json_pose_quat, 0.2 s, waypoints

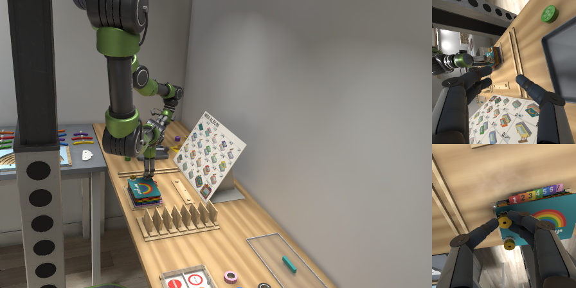R 287 187 873, -1 -1 -100, -7 -100 1, 14, tips 0 -17 144, 12 14 146, -12 14 146. L 400 434 950, -52 -69 -50, 24 45 -86, 40, tips 0 29 146, 12 -28 147, -12 -28 147. Base. Camera -83 -1160 1629, 41 82 -39, 91 -40 12
{"right": {"position": [0.287, 0.187, 0.873], "rotation": [0.007, 0.999, -0.037, -0.003], "gripper": 0.014, "thumb": [0.000, -0.017, 0.144], "index": [0.012, 0.014, 0.146], "middle": [-0.012, 0.014, 0.146]}, "left": {"position": [0.400, 0.434, 0.950], "rotation": [0.178, -0.242, -0.833, 0.465], "gripper": 0.040, "thumb": [0.000, 0.029, 0.146], "index": [0.012, -0.028, 0.147], "middle": [-0.012, -0.028, 0.147]}, "base": [0.000, 0.000, 0.000]}

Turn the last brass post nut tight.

{"right": {"position": [0.287, 0.187, 0.874], "rotation": [0.002, 0.984, -0.176, 0.004], "gripper": 0.000, "thumb": [0.000, -0.014, 0.143], "index": [0.012, 0.012, 0.145], "middle": [-0.012, 0.012, 0.145]}, "left": {"position": [0.400, 0.435, 0.949], "index": [0.012, -0.027, 0.147], "middle": [-0.012, -0.027, 0.146]}}
